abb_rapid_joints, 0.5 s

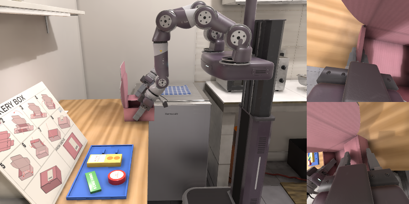R joints -1 39 52 86 -30 -43 43, 504 -102 969, 62 36 -70, -2 -88 -47, 51. L joints -13 60 22 100 13 -38 0, 504 115 924, 58 0 -81, 0 -100 0, 13. Torso joints 887. Base. Camera 430 1230 1378, -1 -95 -32, -100 2 -1
T_ROB_R: MoveAbsJ [-1.2,39.4,52.3,85.6,-30.5,-43.4,43.2], vmax, fine, tool0;
T_ROB_R: g_MoveTo 50.8;
T_ROB_L: MoveAbsJ [-13.3,60.0,22.0,100.4,12.9,-37.8,0.4], vmax, fine, tool0;
T_ROB_L: g_MoveTo 13.4;
Set_torso [887.3];
Set_base [0.0,0.0,0.0];

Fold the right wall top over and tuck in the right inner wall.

T_ROB_R: MoveAbsJ [-13.0,40.8,53.7,80.6,7.8,-33.0,8.7], vmax, fine, tool0;
T_ROB_R: g_MoveTo 40.7;
T_ROB_L: MoveAbsJ [-13.4,61.6,22.7,99.4,12.2,-40.5,0.9], vmax, fine, tool0;
T_ROB_L: g_MoveTo 8.6;
Set_torso [886.3];
